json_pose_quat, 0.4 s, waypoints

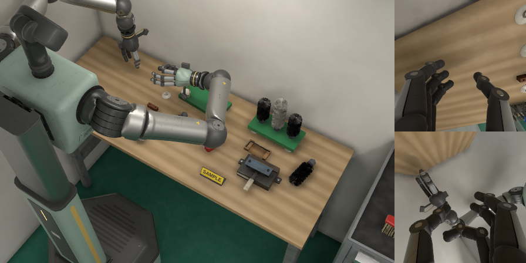R 498 -76 216, -22 97 -9, -90 -17 39, 38, tips 0 -29 146, 23 36 148, 0 27 148, -23 -21 104. L 582 141 94, 1 1 -100, -41 -91 -1, 50, tips 0 37 150, 23 -39 150, 0 -31 151, -23 -20 150. Base. Camera -535 -988 1696, 48 34 -81, 55 -83 -3
{"right": {"position": [0.498, -0.076, 0.216], "rotation": [0.307, -0.474, 0.565, 0.602], "gripper": 0.038, "thumb": [0.000, -0.029, 0.146], "index": [0.023, 0.036, 0.148], "middle": [0.000, 0.027, 0.148], "ring": [-0.023, -0.021, 0.104]}, "left": {"position": [0.582, 0.141, 0.094], "rotation": [0.006, -0.978, 0.208, -0.005], "gripper": 0.050, "thumb": [0.000, 0.037, 0.150], "index": [0.023, -0.039, 0.150], "middle": [0.000, -0.031, 0.151], "ring": [-0.023, -0.020, 0.150]}, "base": [0.000, 0.000, 0.000]}

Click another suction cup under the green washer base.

{"right": {"position": [0.497, -0.075, 0.216], "rotation": [0.308, -0.473, 0.566, 0.601], "gripper": 0.126, "thumb": [0.000, -0.073, 0.146], "index": [0.023, 0.096, 0.134], "middle": [0.000, 0.074, 0.147], "ring": [-0.023, 0.094, 0.135]}, "left": {"position": [0.581, 0.141, 0.094], "rotation": [0.003, -0.979, 0.205, -0.005], "gripper": 0.035, "thumb": [0.000, 0.025, 0.145], "index": [0.023, -0.033, 0.147], "middle": [0.000, -0.026, 0.148], "ring": [-0.023, 0.000, 0.143]}, "base": [0.000, -0.001, 0.000]}
